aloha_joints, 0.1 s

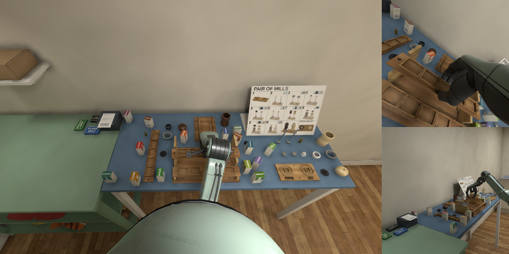R joints 10 2 128 10 -93 -12, 539 -26 138, 3 1 -100, 99 10 3, 35, tips 19 30 148, 31 84 150, 8 86 150, -13 52 68. Torso joints 722. Base. Head 5 50. Camera 106 6 837, 64 5 -77, 8 -100 0
[0.180, 0.036, 2.241, 0.182, -1.622, -0.206, 0.31, 0.019, 0.030, 0.148, 0.031, 0.084, 0.150, 0.008, 0.086, 0.150, -0.013, 0.052, 0.068, 0.722, 0.000, 0.000, 0.000, 0.080, 0.879]

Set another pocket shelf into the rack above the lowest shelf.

[0.176, 0.020, 2.231, 0.174, -1.587, -0.212, 0.18, 0.023, 0.060, 0.138, 0.029, 0.069, 0.146, 0.008, 0.068, 0.143, -0.013, 0.052, 0.068, 0.722, 0.000, 0.000, 0.000, 0.080, 0.879]
